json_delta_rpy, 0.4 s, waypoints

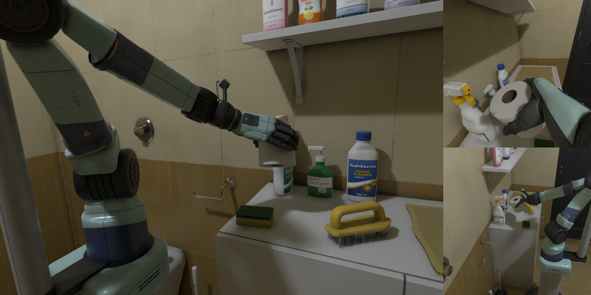R 331 -298 1009, 71 -10 -70, 0 -99 15, 96, tips 15 -1 126, 21 111 121, 4 109 123, -13 109 120, -28 106 101. Camera -369 -526 1148, 85 48 -20, 48 -88 -6

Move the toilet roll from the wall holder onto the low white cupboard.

{"arm": {"position": {"x": 37.9, "y": -70.2, "z": -83.5}, "rotation": {"roll": 6.5, "pitch": -15.0, "yaw": 0.0}, "grip": 0.84, "thumb": {"thumb_x": 1.9, "thumb_y": 13.7, "thumb_z": 1.9}, "index": {"index_x": -0.2, "index_y": -6.4, "index_z": 2.1}, "middle": {"middle_x": 0.0, "middle_y": -3.4, "middle_z": 0.5}, "ring": {"ring_x": 0.0, "ring_y": -4.9, "ring_z": 2.0}, "little": {"little_x": 0.0, "little_y": -0.1, "little_z": -0.5}}}
